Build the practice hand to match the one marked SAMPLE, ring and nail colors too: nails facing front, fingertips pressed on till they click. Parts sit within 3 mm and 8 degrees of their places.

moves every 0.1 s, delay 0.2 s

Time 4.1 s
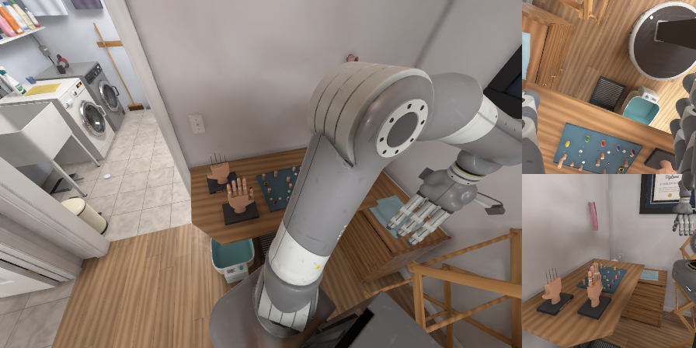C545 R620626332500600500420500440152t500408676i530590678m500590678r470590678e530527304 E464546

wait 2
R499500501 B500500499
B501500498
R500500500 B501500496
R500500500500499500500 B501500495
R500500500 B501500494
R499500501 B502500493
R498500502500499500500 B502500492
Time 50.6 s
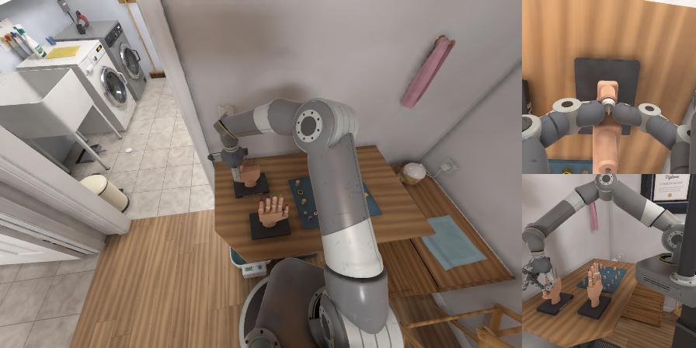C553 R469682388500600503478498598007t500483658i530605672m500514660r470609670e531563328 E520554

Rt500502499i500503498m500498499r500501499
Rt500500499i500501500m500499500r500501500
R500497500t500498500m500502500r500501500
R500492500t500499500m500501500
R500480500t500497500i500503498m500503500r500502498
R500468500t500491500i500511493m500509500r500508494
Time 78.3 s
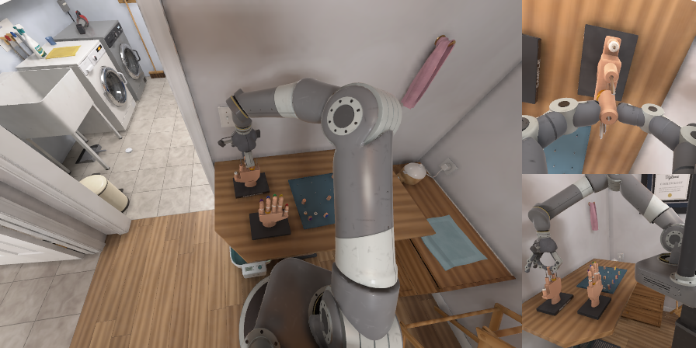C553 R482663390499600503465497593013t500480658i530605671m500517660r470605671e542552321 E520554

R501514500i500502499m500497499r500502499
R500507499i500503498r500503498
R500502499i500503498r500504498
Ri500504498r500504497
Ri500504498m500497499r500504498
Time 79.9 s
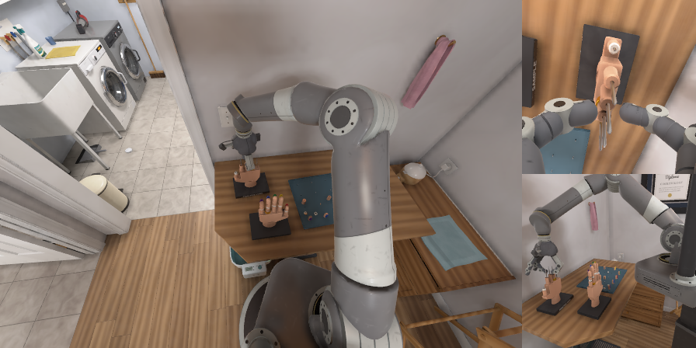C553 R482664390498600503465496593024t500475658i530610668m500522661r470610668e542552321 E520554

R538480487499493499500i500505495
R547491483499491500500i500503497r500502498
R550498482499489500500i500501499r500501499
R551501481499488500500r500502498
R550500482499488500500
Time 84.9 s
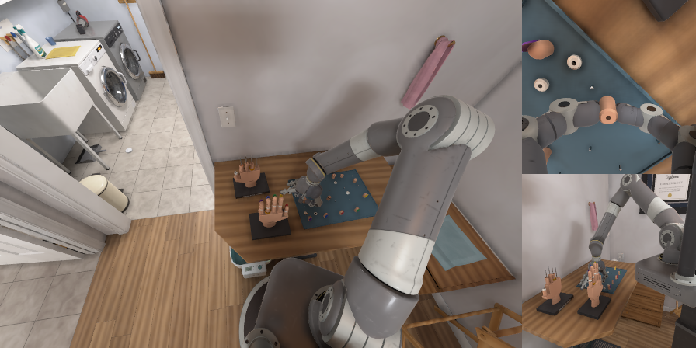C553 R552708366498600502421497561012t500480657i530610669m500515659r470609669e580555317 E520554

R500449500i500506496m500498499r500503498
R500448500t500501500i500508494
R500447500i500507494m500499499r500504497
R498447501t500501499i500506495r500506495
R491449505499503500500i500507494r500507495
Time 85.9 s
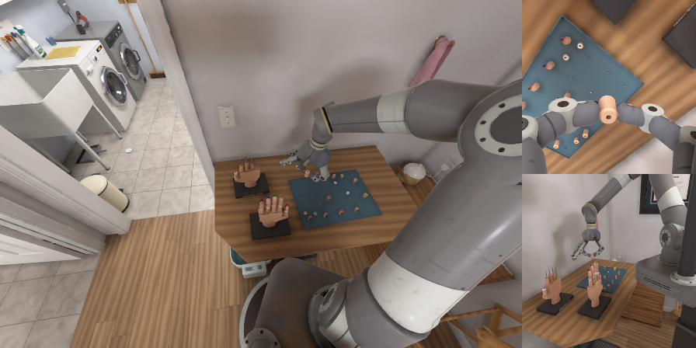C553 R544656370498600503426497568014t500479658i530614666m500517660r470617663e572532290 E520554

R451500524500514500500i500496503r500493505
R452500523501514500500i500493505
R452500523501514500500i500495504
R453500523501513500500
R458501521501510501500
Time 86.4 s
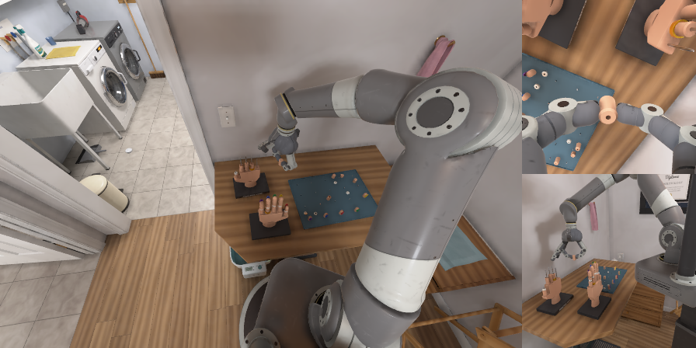C553 R517655383499600502448498585013t500480658i530613666m500516660r470609669e561539305 E520554

R465503517501507501500i500502498r500499500
R476506512501505500500
R485508507
R493505503i500497502
R498501501501500501500
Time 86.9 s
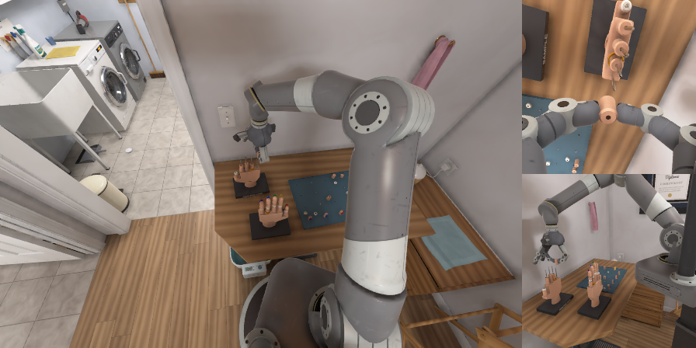C553 R496656393499600502464498593013t500480658i530612667m500516660r470607670e548547317 E520554

hold
hold
R500503500
R501506500
R501508500
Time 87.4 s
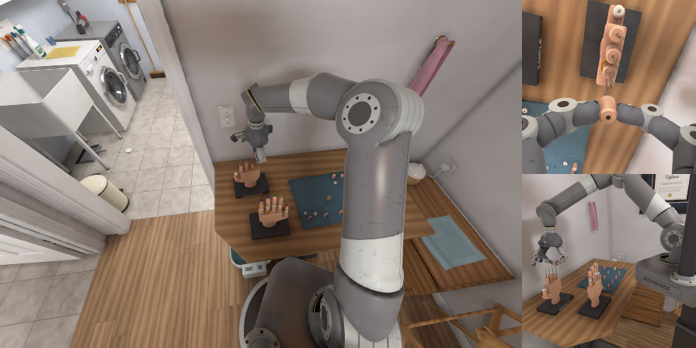C553 R494658394499600503465497594013t500480658i530609669m500516660r470607669e547549318 E520554

R500509500
R500513499
R500518499e503508507
R500520499
R501521500
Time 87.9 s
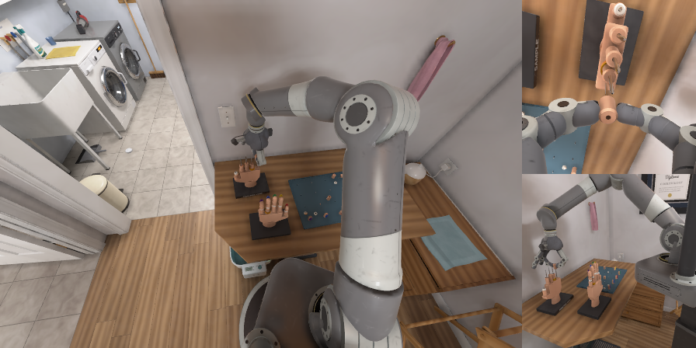C553 R494663393499600503465497594013t500480658i530609669m500516660r470607669e547550320 E520554

R500520500
R500519499
R500513500
R501506500
R501502500
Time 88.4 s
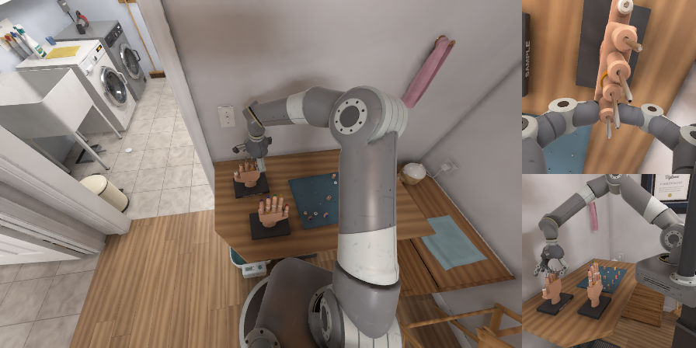C553 R494674393499600503465497593013t500480658i530609669m500516659r470607669e547555324 E520554

hold
hold
hold
R500500499t500501500m500498500
Rt500500499m500499500
R500497500t500498500m500501500
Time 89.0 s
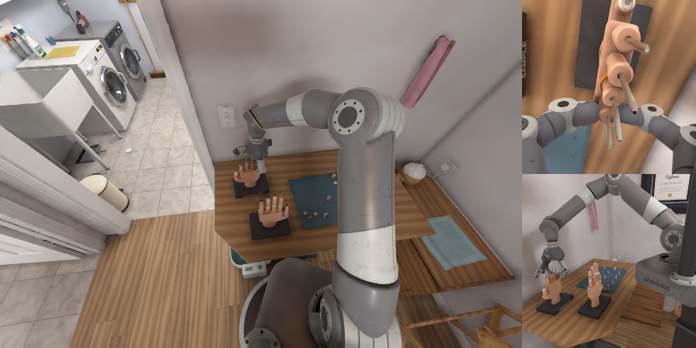C553 R494676393499600503465497593013t500480658i530609669m500516659r470607669e547556325 E520554

R500492500t500497500m500503500
R500481500t500496500m500504500
R500469500t500495500i500504497m500507500r500505497
R501458499i500510493r500511493
R504454497t500502500i500515488m500499500r500516488
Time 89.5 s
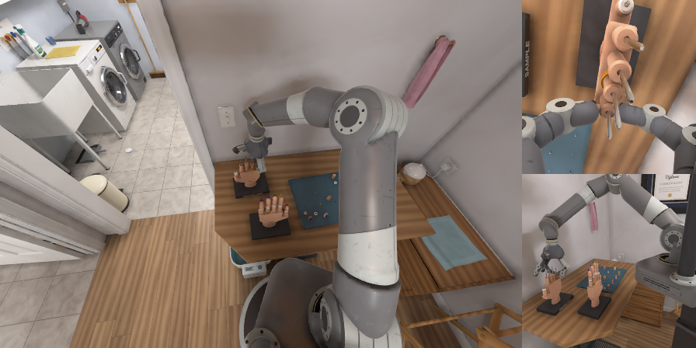C553 R494672393499600503465497594019t500477658i530609669m500519660r470607669e548554323 E520554

R518465489t500507499i500509493m500492498r500510492
R533480480499499500500t500505500i500505495m500497500r500507494
R543491475t500505498i500503497m500494497r500501499e524480473
R545497473499499500500t500509496i500499501m500487493r500495504e523481472
R545500473t500499500i500504497m500498500r500501500e519482471
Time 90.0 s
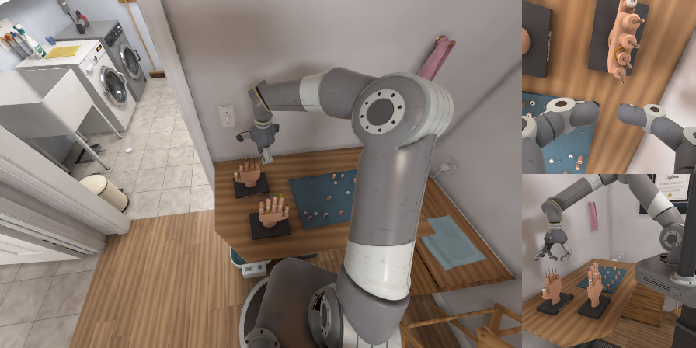C553 R502653389499600504464496593016t500479657i530621660m500518659r470623658e553542311 E520554

R545500473499499499500t500497502m500505504r500503498e516484471
R545500472499498499500e513485470
R546500472i500504496m500505502
R545500473499499500500
R545500473499499500500
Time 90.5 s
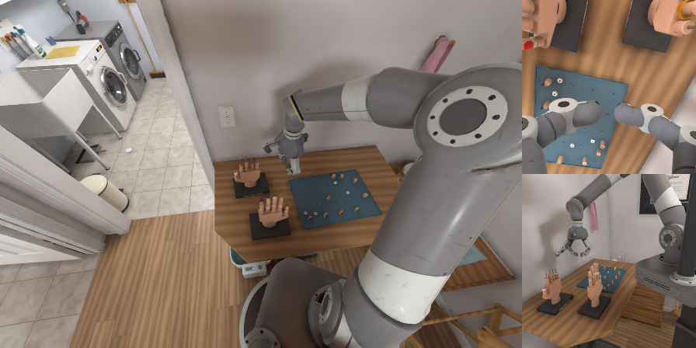C553 R527652374499600504462496592014t500480657i530622660m500517660r470625657e563532294 E520554

R545500473499499500500i500504496
R545501473499499500500i500503497
R544503473499499499500
R541508475499499499500
R528525483
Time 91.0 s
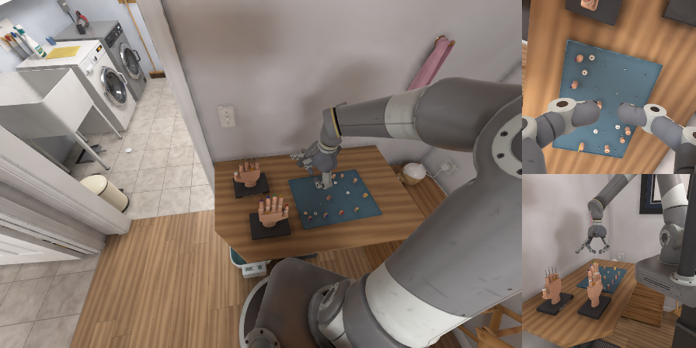C553 R553652359498600503460496591017t500479658i530621660m500519660r470625657e565525277 E520554

R514542493i500503497
R504551499
R500553500
R499552500i500503497
R499552500
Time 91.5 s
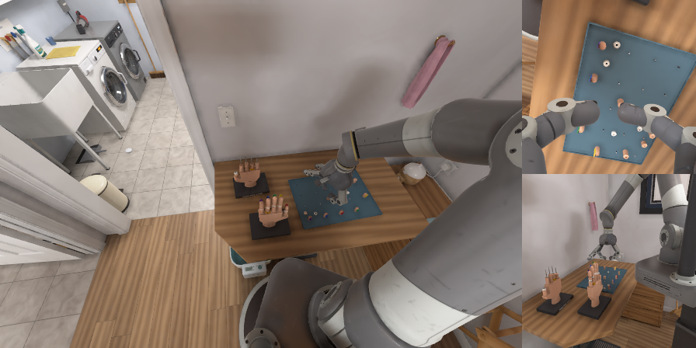C553 R566669351498600502459498591017t500478658i530620661m500519660r470625657e572529281 E520554

R498553500i500503497
R498552500i500506494
R499546500
R499538500e498523530
R499528501
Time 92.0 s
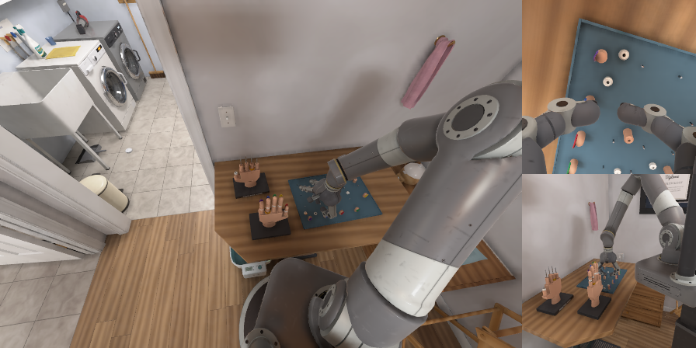C553 R566698351498600501459498591017t500478658i530618663m500519660r470625657e579543303 E520554

R500520501
R500510500
hold
hold
hold
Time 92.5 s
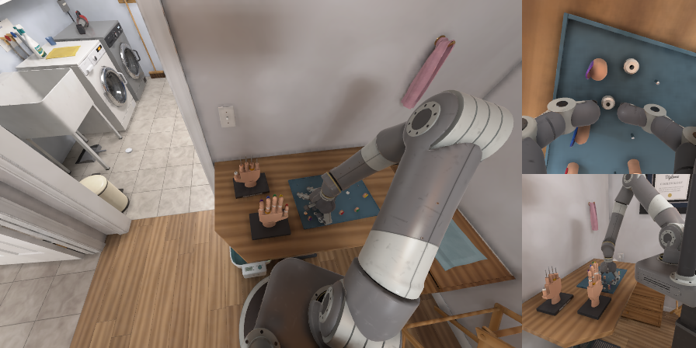C553 R566713351499600502459498591017t500478658i530619662m500519660r470625657e578552314 E520554

R499504500
R499508500t500504500m500496500
R500506500t500505500m500495500
Rt500505500m500495500
Rt500504500m500495500
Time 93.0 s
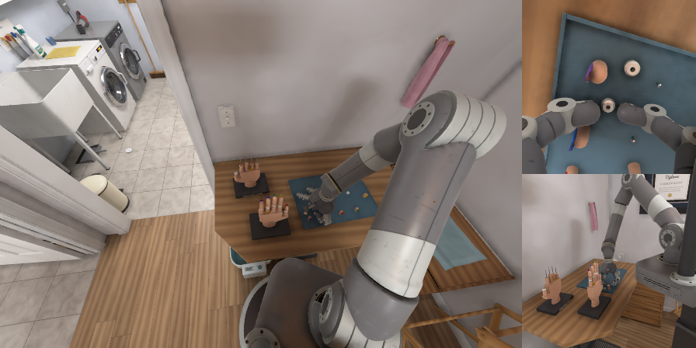C553 R566714351499600502459497591016t500479658i530619662m500518660r470625657e577553316 E520554

Rt500499499m500498499
Rt500501498i500503498m500496497r500497503
R500499500i500499501m500495497r500493506
R500494500t500503499i500495503r500491508
R500488500i500493505r500492506
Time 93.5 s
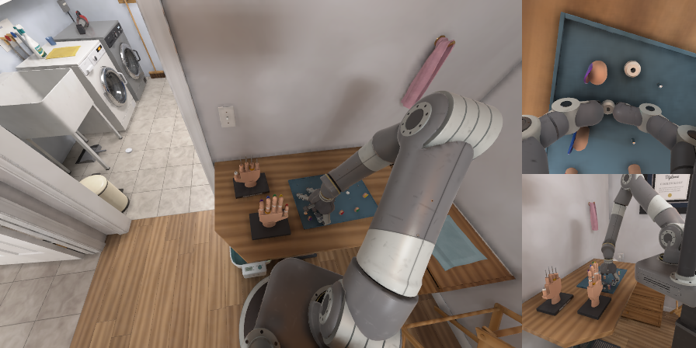C553 R566715351499600502459497591009t500482658i530619662m500514660r470624657e577553316 E520554

R500480500i500494505r500493505
R500472500i500492505r500496503
R500462500i500492505m500496499
R500455499t500503499i500495503r500502498
R500451499i500495503
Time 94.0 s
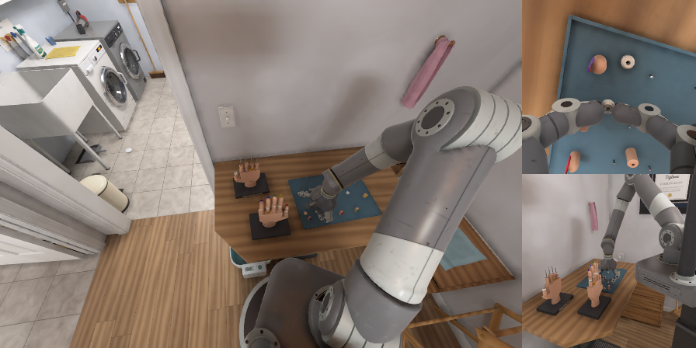C553 R566706351499600503459497591007t500483658i530611668m500513659r470609670e578547309 E520554

R500449500
R500449501t500504498i500496502m500495497
R498449501
R494450504i500498501
R487454509
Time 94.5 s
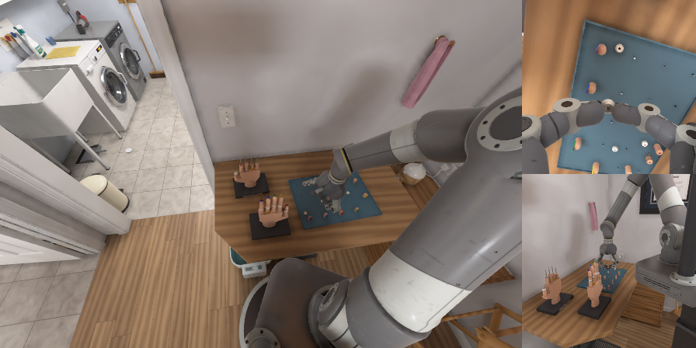C553 R566678351500600503459497591007t500483658i530603673m500513660r470605672e575532288 E520554

R474466516
R464479523499501501500
R458490527
R456497528500501500500e501510526
R455500527500502500500
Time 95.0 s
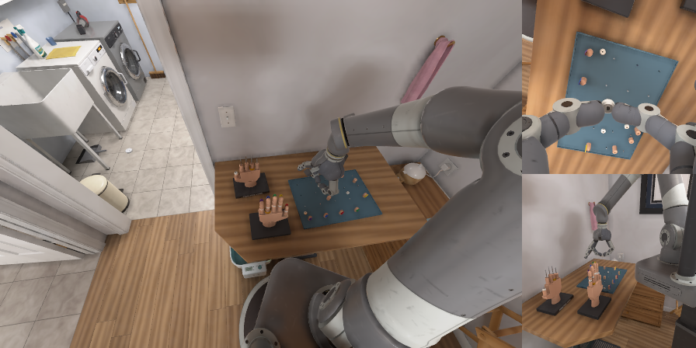C553 R555657358499600503459497591007t500483658i530601674m500513660r470605672e566526279 E520554

R455500527
R456500527500501500500
R456500526
R456500526501501501500
R456500527501502501500
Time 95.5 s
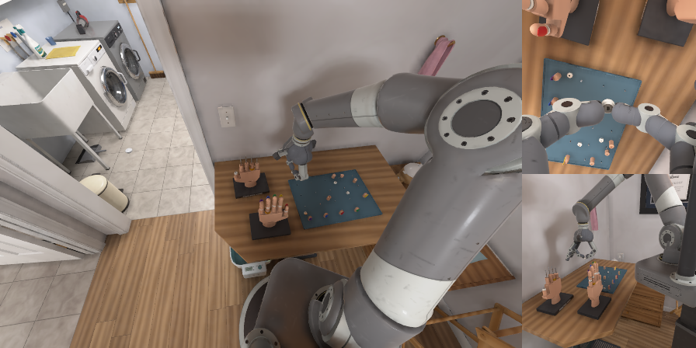C553 R530656372500600502462498592007t500483658i530601674m500513660r470605672e564533295 E520554

R457500527
R457500526501501500500
R462501523
R468503519
R478506513
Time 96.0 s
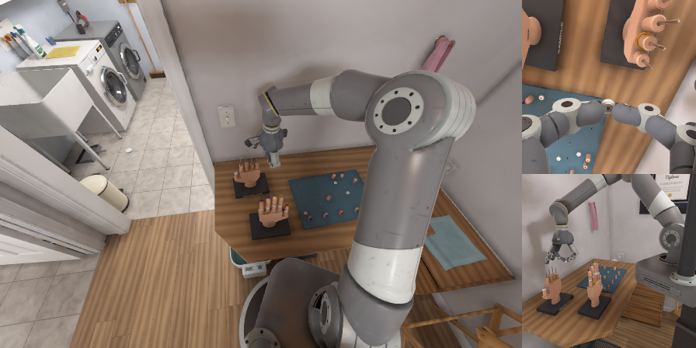C553 R505656387500600501464499593007t500483658i530601674m500513660r470605672e554543311 E520554

R487508508e496510510
R494505504
hold
hold
hold
